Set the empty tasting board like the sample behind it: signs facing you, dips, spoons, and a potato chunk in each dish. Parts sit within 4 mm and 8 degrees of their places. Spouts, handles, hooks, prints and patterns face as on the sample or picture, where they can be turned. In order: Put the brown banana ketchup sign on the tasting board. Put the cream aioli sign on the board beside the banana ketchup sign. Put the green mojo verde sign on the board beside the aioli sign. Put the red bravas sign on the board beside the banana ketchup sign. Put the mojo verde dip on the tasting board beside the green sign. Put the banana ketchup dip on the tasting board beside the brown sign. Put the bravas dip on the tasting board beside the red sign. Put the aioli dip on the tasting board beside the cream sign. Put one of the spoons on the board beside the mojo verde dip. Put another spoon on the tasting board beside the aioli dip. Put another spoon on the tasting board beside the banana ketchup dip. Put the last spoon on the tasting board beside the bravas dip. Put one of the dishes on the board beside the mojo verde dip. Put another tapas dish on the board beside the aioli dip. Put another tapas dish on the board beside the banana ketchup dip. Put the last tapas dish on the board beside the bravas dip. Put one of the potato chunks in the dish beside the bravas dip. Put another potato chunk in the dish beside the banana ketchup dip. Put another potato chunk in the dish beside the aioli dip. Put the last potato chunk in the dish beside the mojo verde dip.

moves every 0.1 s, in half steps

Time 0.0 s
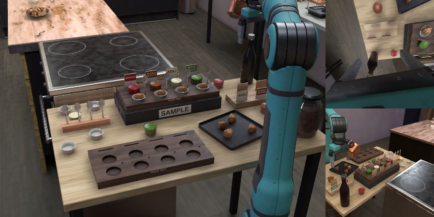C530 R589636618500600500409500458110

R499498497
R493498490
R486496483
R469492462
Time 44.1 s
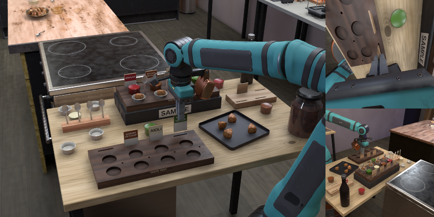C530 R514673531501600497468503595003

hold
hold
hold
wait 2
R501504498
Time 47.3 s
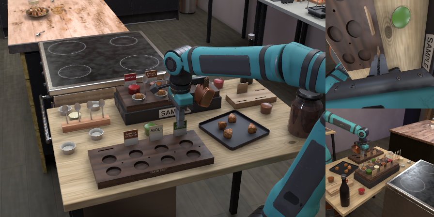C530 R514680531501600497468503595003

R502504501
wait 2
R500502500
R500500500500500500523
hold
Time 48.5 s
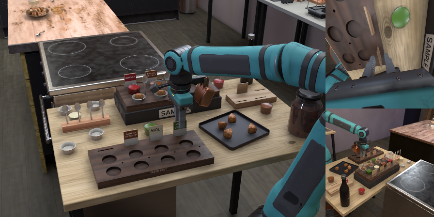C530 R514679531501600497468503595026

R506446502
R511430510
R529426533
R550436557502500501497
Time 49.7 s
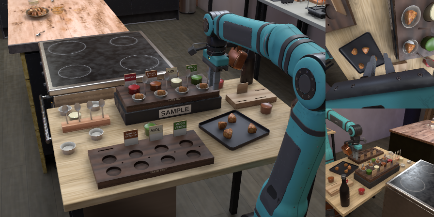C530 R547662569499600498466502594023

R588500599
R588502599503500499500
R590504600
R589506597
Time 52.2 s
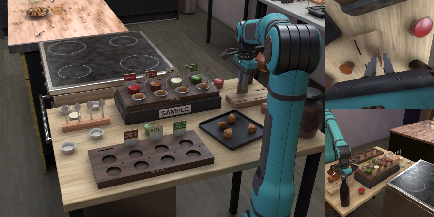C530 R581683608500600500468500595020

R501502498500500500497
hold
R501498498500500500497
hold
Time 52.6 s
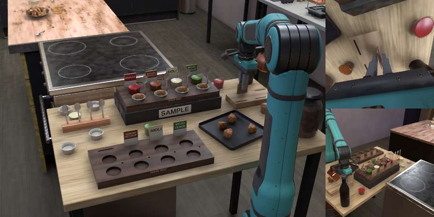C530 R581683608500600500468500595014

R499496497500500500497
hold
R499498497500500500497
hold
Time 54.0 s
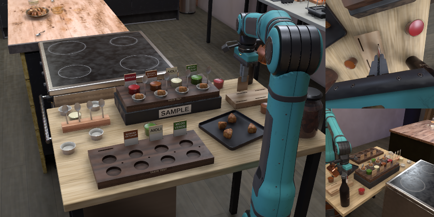C530 R580673608500600500468500595003

R457426464500486500500
R436438446500474500500
R424454440500464500500
R427468443500458500500
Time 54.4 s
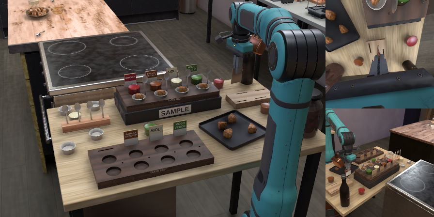C530 R571662600501600500455500589003

R434480449499456502500
R440488453499456502500
R443490453499456502500
R444490455499456502500
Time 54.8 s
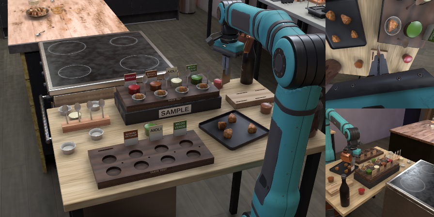C530 R559659591501600500432501573003

R443492456499456501500
R443492454499456501500
R442494454500456500500
R443494454500456500500
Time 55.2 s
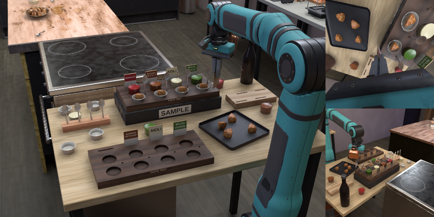C530 R549658583501600499414501551003

R443496455501456502500
R443496455499456503500
R442498455499456503500
R443498456498456501500
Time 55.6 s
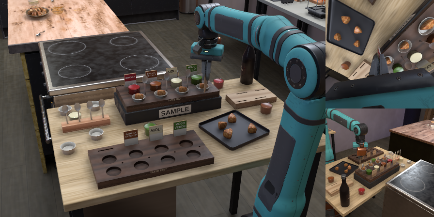C530 R538658575501600499403501525003

R443498455498456501500
R443496456498456502500
R443498456500456502500
R442498457500456502500
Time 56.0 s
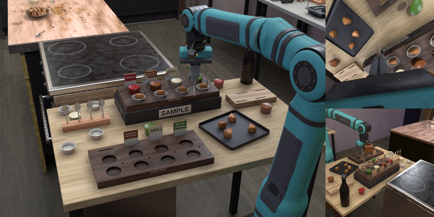C530 R527658568501600499400501497003

R443500456500456502500
R442500456498456502500
R442500458498456502500
R440500459498456501500
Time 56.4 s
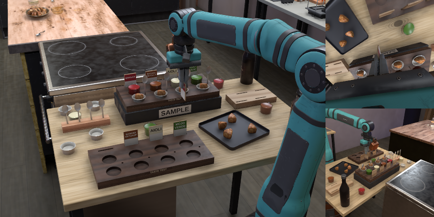C530 R516658560501600499405500469003

R442500458499456502500
R441500459499458502500
R441500460499458502500
R440500461499456502500
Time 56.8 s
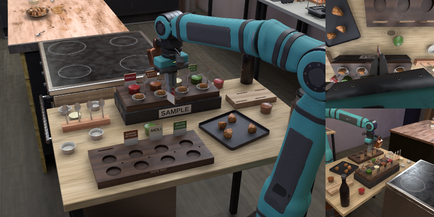C530 R505658553501600499417500445003

R440498460499456502500
R439496461499456502500
R441496461499456501500
R440496461499456501500
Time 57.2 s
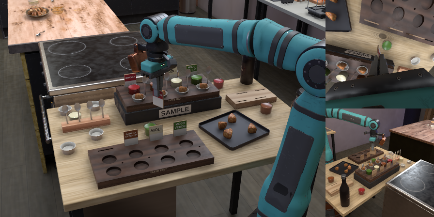C530 R494658546501600499436500423003

R441496461498456501500
R439498460498456501500
R441498462498456501500
R441498461499456503500
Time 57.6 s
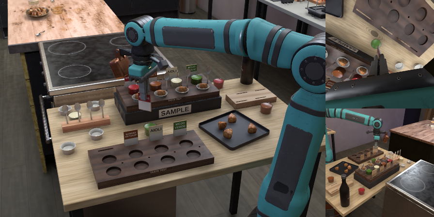C530 R483658539501600498460499408003

R443498460499456503500
R442500457499456503500
R442502456498456501500
R444504456498456500500
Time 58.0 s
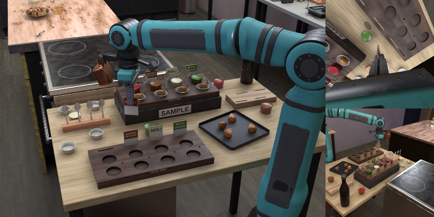C530 R472659531501600498487498401003

R446506455498456502500
R445508451498456502500
R443516439498458502500
R441526431498460502500
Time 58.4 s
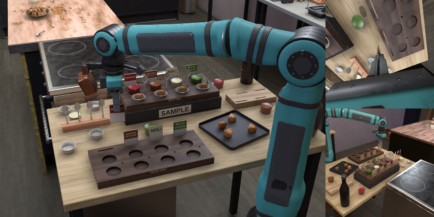C530 R461661523501600498515498401003

R448542427500466502500
R461554434500476502500
R477552454499486502500
R493542477
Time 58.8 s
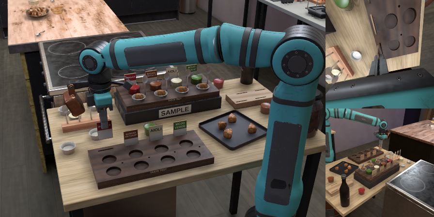C530 R453670511501600498532498405003

R500524494
hold
hold
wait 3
R504496499
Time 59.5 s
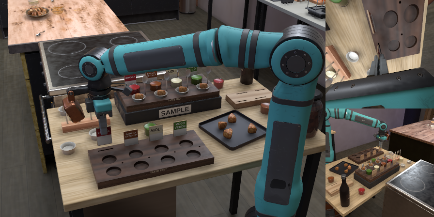C530 R453673510501600498532497405003

hold
hold
hold
R504502499
R504508499
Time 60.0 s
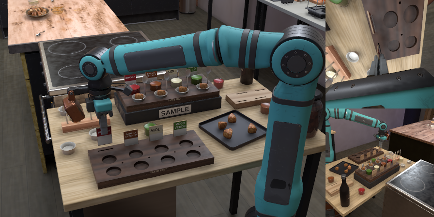C530 R453673510501600498532497405003

R503518499
R503526499
R503528499
R502526501500500500500
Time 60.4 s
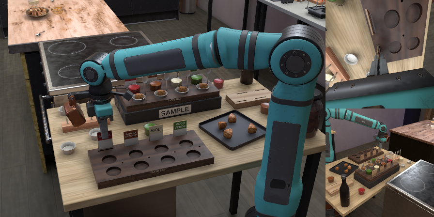C530 R453677510501600498532497405003

R502520501
R502516501
hold
R502502501
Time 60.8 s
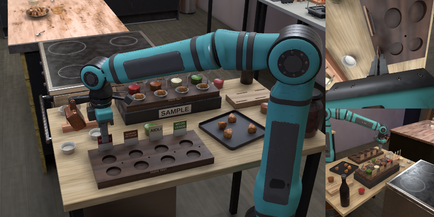C530 R453680510501600497532497405003

hold
hold
R502500501
R502500501500500500523
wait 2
R503496499502500501500
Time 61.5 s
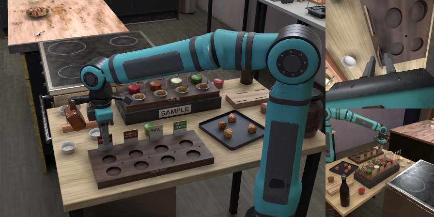C530 R453681511501600497532496405026

hold
hold
hold
R502486501
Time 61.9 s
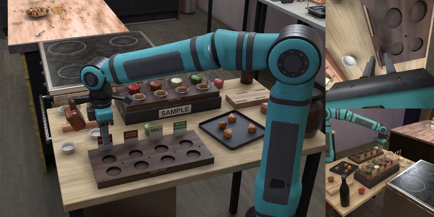C530 R453681510501600497532497405026

R502472501
R504450501
R511436506
R528434522
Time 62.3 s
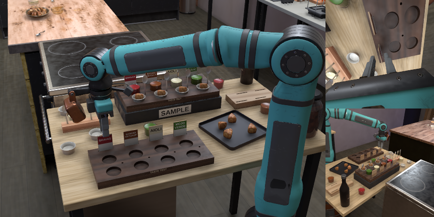C530 R454672511501600497532497405026

R549444542502500501535
R572466563
R585486573
R593504580502500501500
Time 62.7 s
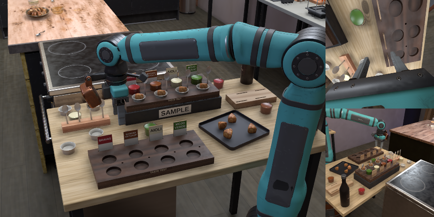C530 R466667523501600498532498405061

R593516580
R592530578
R589542575504500501500
R576554562
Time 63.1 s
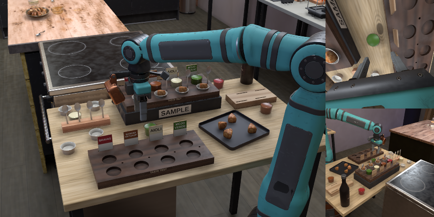C530 R482673537499600499532499405061

R560562546
R538556526
R520542511
R506522502
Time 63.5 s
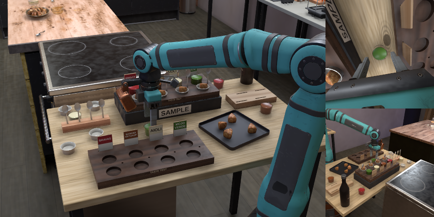C530 R489682542500600499532500405061

R503508499
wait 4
R501498498
R499498497
hold
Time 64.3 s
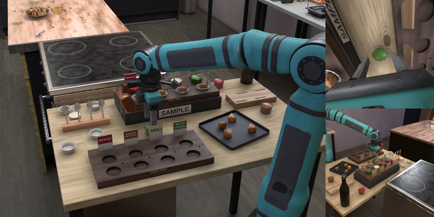C530 R489683542500600500532500405061

hold
hold
R503504499
R503510499
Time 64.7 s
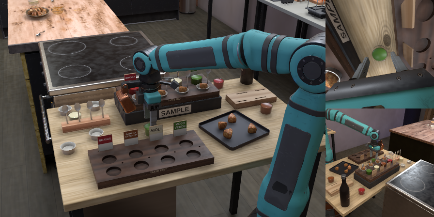C530 R489683542500600500532500405061

R503522499
R502530501
R503528499
R501522498500500500497
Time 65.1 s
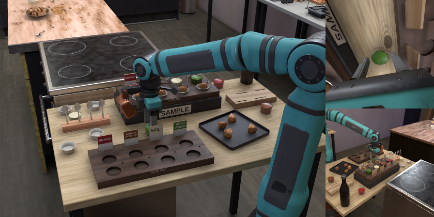C530 R489688542500600500532500405061

R501512498
R501506498500500500497
hold
R503498499500500500497
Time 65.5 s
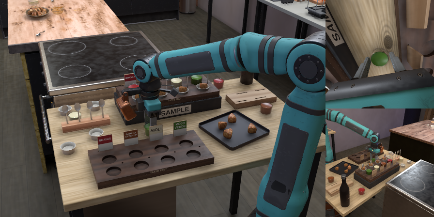C530 R489690542500600500532500405052

hold
R502498501500500500497
hold
R501498498500500500497
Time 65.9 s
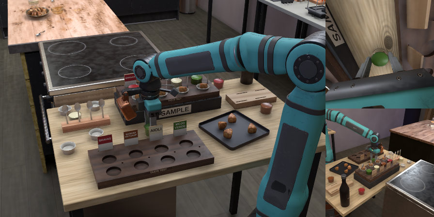C530 R489690542500600500532500405048

hold
hold
hold
R503486499
R504470499
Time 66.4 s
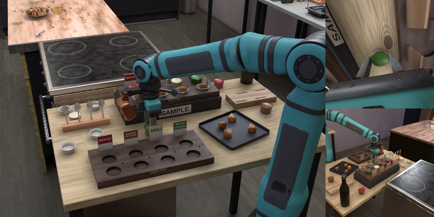C530 R489690542500600500532500405048

R511444498
R523422493
R541404485
R555398475
